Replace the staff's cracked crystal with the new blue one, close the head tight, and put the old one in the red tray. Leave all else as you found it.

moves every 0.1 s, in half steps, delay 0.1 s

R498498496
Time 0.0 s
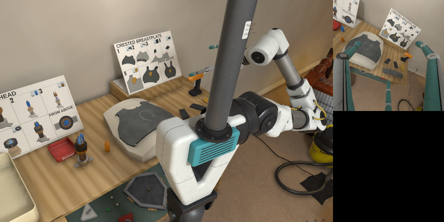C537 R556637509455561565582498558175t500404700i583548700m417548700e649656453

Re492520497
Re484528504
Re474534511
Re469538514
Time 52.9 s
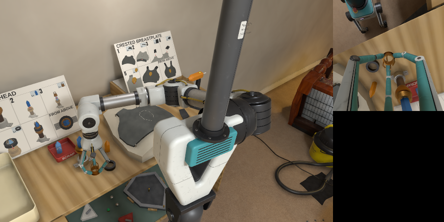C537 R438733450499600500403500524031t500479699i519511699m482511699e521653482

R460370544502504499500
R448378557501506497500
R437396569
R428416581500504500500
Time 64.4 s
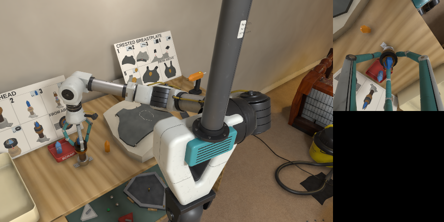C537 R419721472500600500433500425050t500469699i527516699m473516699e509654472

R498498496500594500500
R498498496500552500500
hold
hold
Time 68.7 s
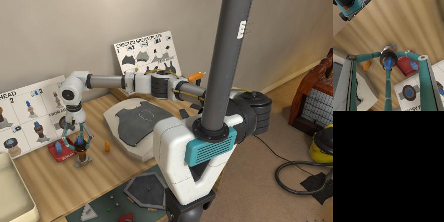C537 R419721472500600500409500542052t500468700i528517700m471516700e508641477

R499498498500510500500t500509497i487491496m515492496
R498498496500546500500t500514496i481487494m521489494
R498498496500590500500t500514496m519489494
R498498496500622500500i481490495
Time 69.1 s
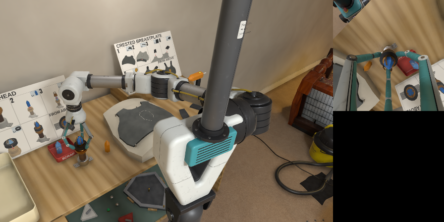C537 R419722472500600500413500549049t500470699i528515699m473516700e508641477

R498498496501634502500e500514496
R498498496501638502500i480491495
R500498496501640502500
R501496497500640500500
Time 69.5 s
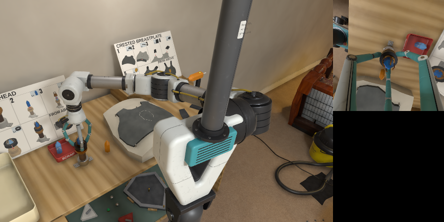C537 R419722472500600500468500595049t500470699i527515699m473515699e508643476

R499498498500640500500
R499498498500640500500
R501498497502640499500
R501498497502640499500e498514492
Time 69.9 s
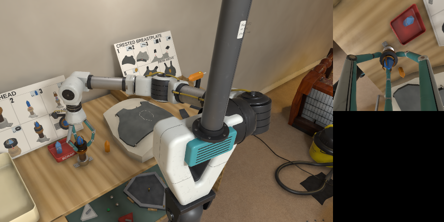C537 R419722472500600500547501588049t500470699i527516699m473515699e509644476

R501498497502640499500
R501496497500640500500
R501496497500640500500
R501496497501640502500
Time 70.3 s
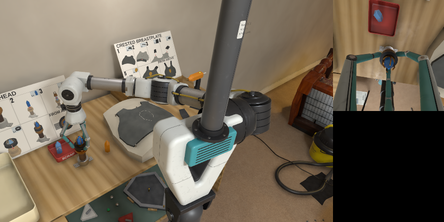C537 R419722472500600500597500526049t500470699i527516699m473515699e508646475

R501496497503638501500
R501496497502638499500
R501496497500640500500e497518490
R501496497500640500500
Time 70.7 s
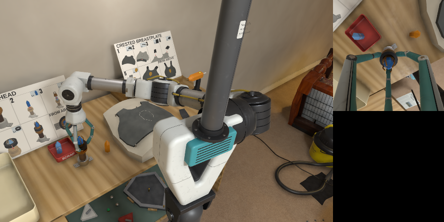C537 R419722472500600500585500448049t500470699i527516699m473515699e509648474

R502496495501640502500
R502496495500640500500
R500496496500640500500
R500496496500640500500
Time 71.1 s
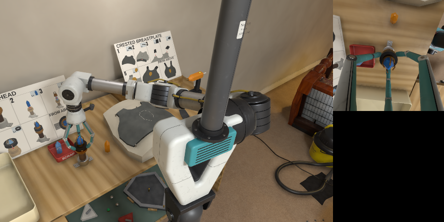C537 R419722472500600500521500402049t500470699i527515699m473515699e509651473

R500496496502640499500
R500496496502640499500
R500496496502638499500e497516486
R500496496501638502500
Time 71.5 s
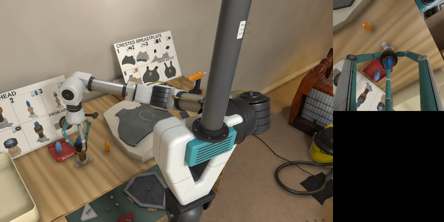C537 R419722472500600500443500418049t500470699i527515699m473515699e509653472

R500496496501632502500
R500496496500594500500
R498496496500552500500
hold
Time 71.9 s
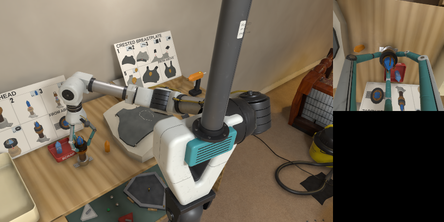C537 R419722472500600500402500478049t500470699i527516699m473515699e509656470

hold
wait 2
Rt500507499i490496498m509495498
R498496496502498499500t500501500i500500501m500500501
Rt500499500i501500500m499501500
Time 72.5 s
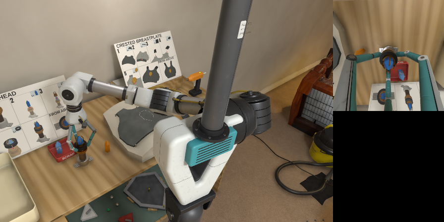C537 R419722472500600500401500487049t500469699i527516699m472515699e509657470

R500496496500490500500t500499500i501501500m499501500
R501498497500454500500t500499499i502501499m499501499
R501498497500410500500t500498500i502502500m498501500
R500498500500378500500t500497500i503502500m497502500
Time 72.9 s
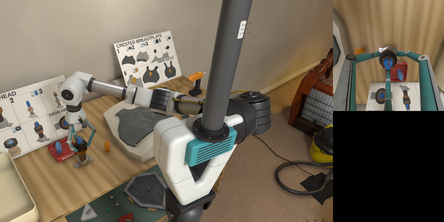C537 R419722472500600500402500479054t500467699i529517700m470516700e509656470

R499500498499366498500t500497500
R502500499499362498500t500499500m499501500e498486505
R501498497500360500500m500501500
R501498497500360500500
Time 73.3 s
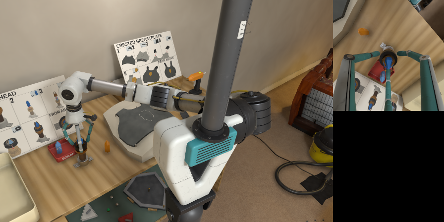C537 R419722472500600500442500419061t500463699i531518700m467518700e509653472

R499498498500360500500
R499498498500360500500t500499500
R498498496500360500500
R501498497500360500500
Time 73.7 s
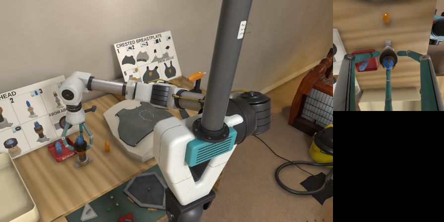C537 R419722472500600500520500402061t500464699i531518700m468518700e509651473

R501498497500360500500
R501498497500360500500e496492502
R499498498500362500500
R501498497500362500500
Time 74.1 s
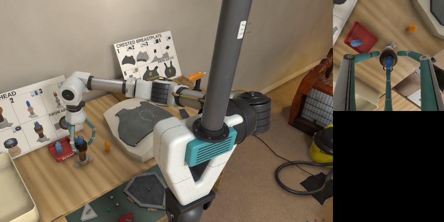C537 R419722472500600500585500448061t500463699i531518700m468518700e509648474

R501498497500360500500
R501498497500360500500
R501498497499360498500
R499498498499360498500
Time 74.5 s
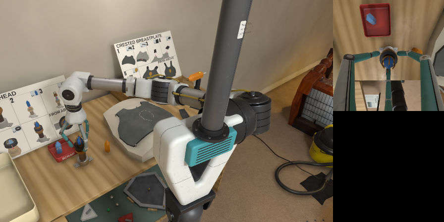C537 R419722472500600500597500526061t500463699i531518700m468518700e509646475

R499498498500360500500
R498498496500360500500
R501500497500360500500e500498500
R501498497500360500500
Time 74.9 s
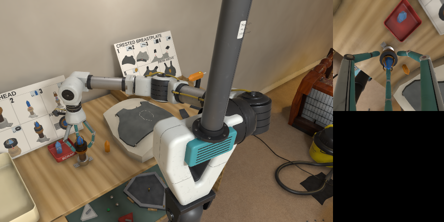C537 R419722472500600500547500588061t500463699i531518700m468518700e508644476

R501498497499360498500
R501498497499360498500
R501498497499360498500
R498498496500362500500
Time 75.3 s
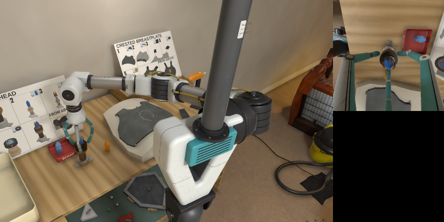C537 R419722472500600500468500595061t500463699i531518700m468518700e508643476

R499498498500368500500t500502500i498498500m503499500
R499498498500406500500t500505500i496497500m505498500
R501498497i496497500m505497500
Rt500505500i495498500m505497500
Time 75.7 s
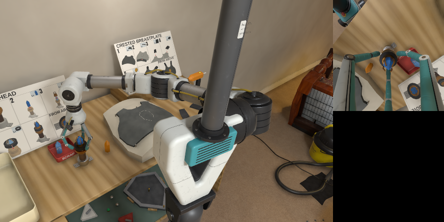C537 R419722472500600500412500548056t500465699i530517700m470517700e508641477

Rt500505500i499500500m501500500
R501498497500502500500t500502500i496497499m505498499
R499498498500510500500t500507498i489493497m512493497
R499498498500546500500t500512497i482489495m518489495
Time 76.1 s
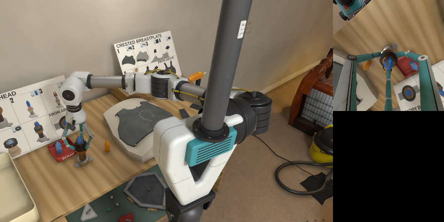C537 R419722472500600500409500542052t500469700i528517700m472517700e508641477

R500498496500590500500t500513496i481489494m519489494
R500498496500622500500m518489495e499514494
R500498496500634500500m517489495
R500498496500638500500
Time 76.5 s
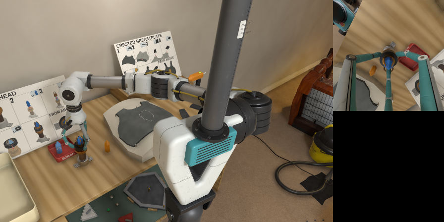C537 R419722472500600500433500574049t500469699i527515699m474516699e508642476

R500498496500640500500i481490495
R501496497500640500500
R501496497500640500500
R501498497502640499500
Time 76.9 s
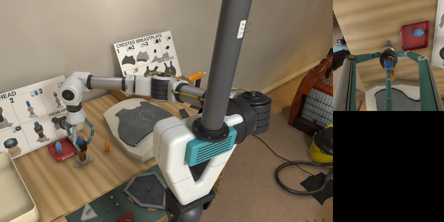C537 R419722472500600500508500600049t500470698i527515699m473516699e508644476

R500498496502640499500
R500496496501640502500e500516496
R501496497501640502500
R501496497501640502500
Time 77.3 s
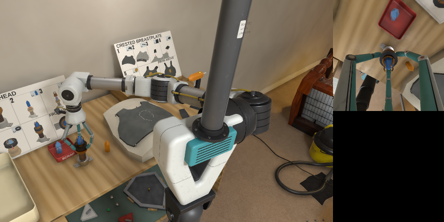C537 R419722472500600500578500563049t500470698i527515699m474516699e508645475

R501496497500640500500
R500496496500640500500i481492495
R500496496500638500500
R500496496502638499500
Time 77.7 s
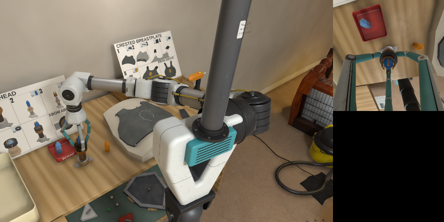C537 R419722472500600499599500486049t500469698i527515699m474515699e509647475

R500496496502640499500e497516490
R500496496502640499500
R500496496501640502500
R500496496501640502500
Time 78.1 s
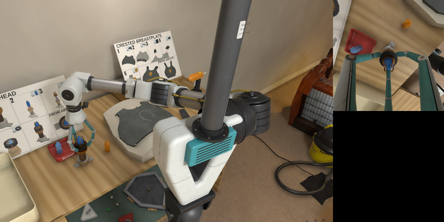C537 R419722472500600499558499419049t500469698i527515699m473515699e509650474

R500496496503640501500
R500496496502640499500
R500496496500640500500
R501496497500640500500e497518486
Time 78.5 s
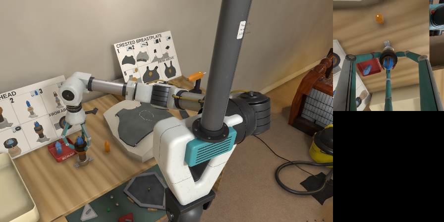C537 R419722472500600500481500402049t500469698i527515699m473515699e509652473

R501496497500638500500
R498496496502638499500
R498496496502632499500
R500496496502596499500
